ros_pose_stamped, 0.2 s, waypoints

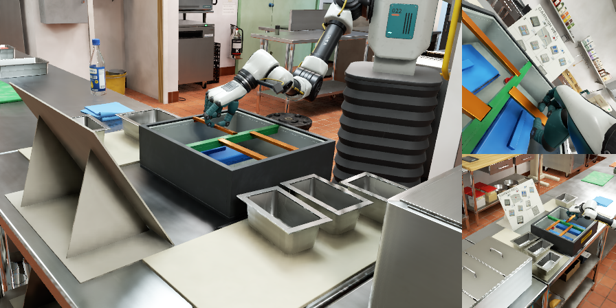R 593 -448 1011, 8 -31 -95, 86 -46 23, 6, tips 18 32 107, 18 60 108, 7 45 63, -10 43 56, -22 42 51. Base. Camera 1735 -13 1395, -89 -30 -35, -33 94 4
pose: {position: {x: 0.5935, y: -0.4483, z: 1.0111}, orientation: {x: 0.852, y: 0.497, z: -0.042, w: 0.157}}
gripper: {position: 0.0059}
thumb: {thumb_x: 0.0179, thumb_y: 0.0317, thumb_z: 0.1067}
index: {index_x: 0.0181, index_y: 0.0603, index_z: 0.1081}
middle: {middle_x: 0.0067, middle_y: 0.0449, middle_z: 0.0629}
ring: {ring_x: -0.0102, ring_y: 0.0429, ring_z: 0.0563}
little: {little_x: -0.0219, little_y: 0.0419, little_z: 0.0511}
base: {forward: 0.0000, left: 0.0000, turn_left: 0.000}

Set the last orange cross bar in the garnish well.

pose: {position: {x: 0.5913, y: -0.4467, z: 1.0074}, orientation: {x: 0.852, y: 0.510, z: -0.088, w: 0.074}}
gripper: {position: 0.0000}
thumb: {thumb_x: 0.0180, thumb_y: 0.0379, thumb_z: 0.1034}
index: {index_x: 0.0200, index_y: 0.0504, index_z: 0.1030}
middle: {middle_x: 0.0067, middle_y: 0.0439, middle_z: 0.0642}
ring: {ring_x: -0.0102, ring_y: 0.0429, ring_z: 0.0553}
little: {little_x: -0.0210, little_y: 0.0409, little_z: 0.0510}
base: {forward: 0.0002, left: 0.0009, turn_left: 0.000}
